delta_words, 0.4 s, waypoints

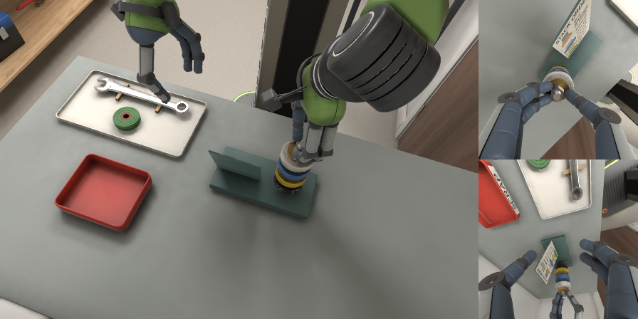R -82 413 417, 26 96 -14, 48 0 88, 66, tips 0 -42 145, 12 41 147, -12 41 147. L 124 432 303, -3 100 -4, -19 3 98, 19, tips 0 19 145, 12 -17 147, -12 -17 147. Base. Camera 596, 5 85 53, 100 -5 0

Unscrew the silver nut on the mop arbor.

R right 0t500500500i500500500m500500500 L left 1 tipaway 3 ccw 46 tipright 1 close 19t500490496i500507498m500508497 B500500500
